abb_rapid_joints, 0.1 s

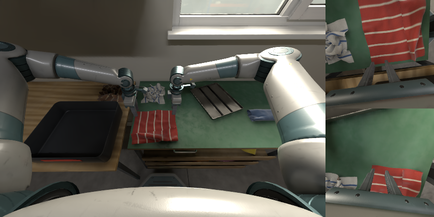R joints 91 24 -107 106 -94 74 -8, 553 -70 54, 0 0 -100, -100 -1 0, 39. L joints 97 36 -116 113 86 -68 -12, 541 172 53, 0 0 -100, -100 -1 0, 38. Torso joints 699. Base. Head 0 52. Camera 131 1 616, 61 0 -79, 0 -100 0
T_ROB_R: MoveAbsJ [91.0,24.0,-106.9,106.0,-93.9,74.0,-7.9], vmax, fine, tool0;
T_ROB_R: g_MoveTo 38.7;
T_ROB_L: MoveAbsJ [96.8,35.8,-115.8,113.3,86.0,-68.0,-12.4], vmax, fine, tool0;
T_ROB_L: g_MoveTo 38.0;
Set_torso [698.6];
Set_base [0.0,0.0,0.0];
Set_head [0.1,52.0];

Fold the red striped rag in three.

T_ROB_R: MoveAbsJ [91.0,24.0,-106.9,106.1,-94.0,74.0,-7.8], vmax, fine, tool0;
T_ROB_L: MoveAbsJ [97.8,37.1,-115.7,118.3,85.1,-68.7,-8.6], vmax, fine, tool0;
T_ROB_L: g_MoveTo 33.1;
Set_base [0.0,-0.1,0.0];
Set_head [0.2,52.0];
